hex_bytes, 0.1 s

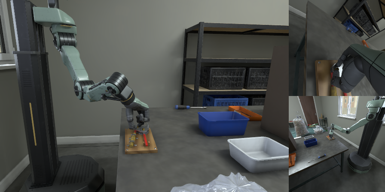R -25 331 777, 13 99 -8, 56 0 83, 4, tips 23 40 129, 24 73 130, 8 52 83, -13 50 74. Base. Camera 361, 0 22 98, 100 -1 0

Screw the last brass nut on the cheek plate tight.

8008008008037FD814FFF8008268007FF7DD803800800800800800800800800800
